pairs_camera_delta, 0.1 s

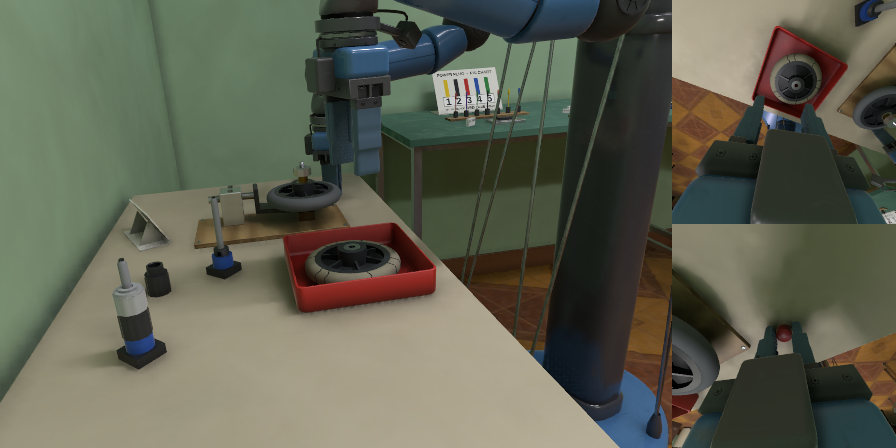R -6 -63 978, 6 93 35, 17 -35 92, 24. L 20 -77 582, 6 93 35, -42 -30 86, 54. Base. Camera 298, -6 -93 -35

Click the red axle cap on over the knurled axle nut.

R: grip=-24 | L: rotation rx=-0.1 ry=+0.0 rz=+0.1 | base forward=+0 left=+0 turn_left=+0.0
